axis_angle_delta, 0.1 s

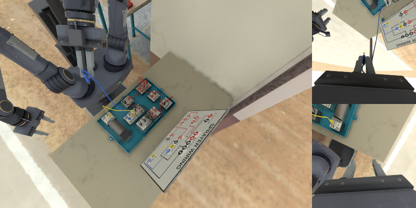R 236 -383 218, 18 11 -98, 51 -86 -1, 50. L 386 -126 558, 46 -53 -71, 76 65 0, 10. Base. Camera 689 -186 946, -22 31 -93, 73 68 5

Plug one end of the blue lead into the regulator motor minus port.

right position: 0.0 0.0 0.0
left position: 0.3 -5.5 -1.4; rotation: -0.11 -0.05 -0.99 3.2; gripper: 0.0
base: 0.0 0.0 0.0
